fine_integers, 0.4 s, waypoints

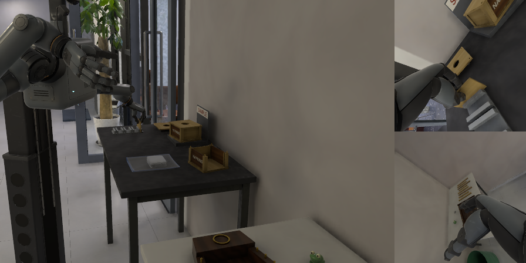R 409 -372 1351, 86 44 -27, 31 -86 -40, 96, tips 17 -13 122, 29 106 123, 6 107 125, -18 107 121. L 62 845 883, -8 24 -97, -87 -49 -5, 0, tips 16 -40 123, 24 -55 124, 6 -55 124, -13 -55 120. Base. Camera 818 -1359 1460, -17 95 -26, 98 18 2
40926,-37225,135061,-21517,-457,-14741,9600,1684,-1269,12194,2906,10596,12350,560,10700,12461,-1797,10679,12108,6246,84484,88295,-25589,14890,2849,0,1618,-3956,12268,2420,-5477,12377,560,-5511,12394,-1333,-5540,12043,0,0,0

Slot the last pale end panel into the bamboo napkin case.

40930,-37218,135059,-21513,-456,-14743,9600,1682,-1267,12195,2905,10594,12350,560,10697,12462,-1797,10676,12109,6347,84581,91666,-25600,14870,2846,0,2093,-6793,10845,2321,-3899,11622,560,-4707,11989,-1337,-5196,11902,2,1,1
